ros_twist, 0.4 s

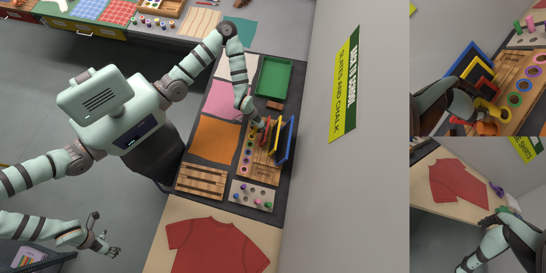R 346 -363 173, -12 0 -99, 99 0 -12, 81, tips 13 -10 103, 18 89 104, 3 90 105. L 392 452 127, 0 -1 -100, -93 -38 0, 16, tips 13 -24 105, 18 -53 105, 3 -52 105. Base. Camera 546 46 1049, -30 19 -93, 66 75 -6

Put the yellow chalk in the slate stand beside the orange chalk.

right_twist: {linear: {x: 0.000, y: 0.000, z: 0.000}, angular: {x: 0.00, y: 0.00, z: 0.00}}
right_gripper: {position: 0.081}
right_thumb: {thumb_x: 0.000, thumb_y: 0.000, thumb_z: 0.000}
right_index: {index_x: 0.000, index_y: 0.000, index_z: 0.000}
right_middle: {middle_x: 0.000, middle_y: 0.000, middle_z: 0.000}
left_twist: {linear: {x: -0.002, y: 0.000, z: -0.042}, angular: {x: 0.00, y: 0.00, z: 0.00}}
left_gripper: {position: 0.001}
left_thumb: {thumb_x: 0.000, thumb_y: 0.000, thumb_z: 0.000}
left_index: {index_x: 0.000, index_y: 0.000, index_z: 0.000}
left_middle: {middle_x: 0.001, middle_y: -0.003, middle_z: 0.001}
cmd_vel: {linear: {x: 0.000, y: 0.000}, angular: {z: 0.000}}
